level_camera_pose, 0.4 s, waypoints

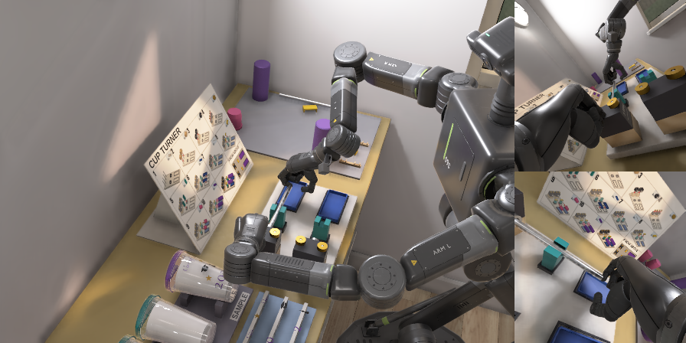R 176 1154 1341, 0 100 0, -93 0 36, 14, tips 17 27 106, 17 67 108, 7 44 74, -10 40 66, -22 39 60. L 70 1113 1105, 13 84 53, -13 54 -83, 0, tips 21 -44 80, 17 -51 125, 6 -43 75, -10 -40 67, -22 -39 60. Base. Camera 2029, 3 63 77, 100 -6 0
R544789585500600500407500536014t500500500i500500500m500500500r500500500l500500500 L517778526513584553487554417000t500500500i500500500m500500500r500500500l500500500 B500500500

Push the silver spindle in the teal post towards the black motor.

R545788587500600500406500534012t500499501i501497499r500500499 L518782526513585552487553416000i499497500m500500501r500500501l500500501
